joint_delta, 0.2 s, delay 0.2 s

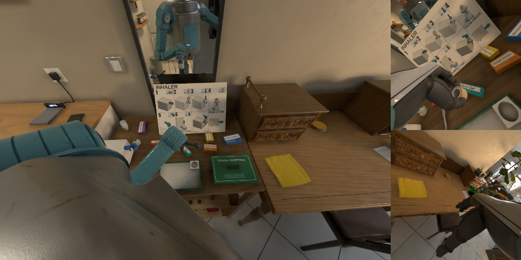R joints 27 59 -3 122 54 -91 28, 451 -371 289, 0 0 -100, 100 0 0, 96, tips 15 -12 123, 21 106 124, 4 106 125. L joints -10 13 4 133 -14 -94 45, 342 357 97, 0 1 -100, -67 -74 -1, 27, tips 15 -26 124, 21 -67 125, 4 -68 125. Torso joints 377. Base. Head 42 48. Camera 105 53 632, 50 45 -74, 67 -74 0

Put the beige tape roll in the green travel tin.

L512487317477389476608486t501484496i499511497m500506498 B500500500
